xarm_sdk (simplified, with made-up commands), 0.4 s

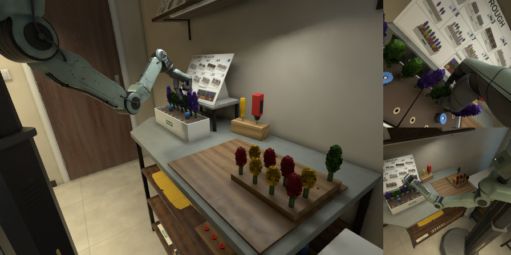R 756 -205 196, -15 -15 -98, 73 -68 0, 19, tips 20 29 149, 20 80 150, 8 53 76, -13 52 67. Base. Camera -368 -574 446, 89 27 -35, 26 -96 -8
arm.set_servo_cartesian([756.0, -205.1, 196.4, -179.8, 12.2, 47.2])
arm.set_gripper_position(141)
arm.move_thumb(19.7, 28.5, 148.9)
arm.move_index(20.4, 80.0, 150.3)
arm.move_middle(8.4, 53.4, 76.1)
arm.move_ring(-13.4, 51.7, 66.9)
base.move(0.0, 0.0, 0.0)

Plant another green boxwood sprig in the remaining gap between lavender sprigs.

arm.set_servo_cartesian([756.1, -205.1, 199.6, -179.8, 12.3, 47.2])
arm.set_gripper_position(163)
arm.move_thumb(19.5, 26.5, 148.8)
arm.move_index(20.3, 82.4, 150.3)
arm.move_middle(8.4, 53.4, 76.0)
arm.move_ring(-13.3, 51.2, 67.3)
base.move(-0.1, 0.0, 0.0)
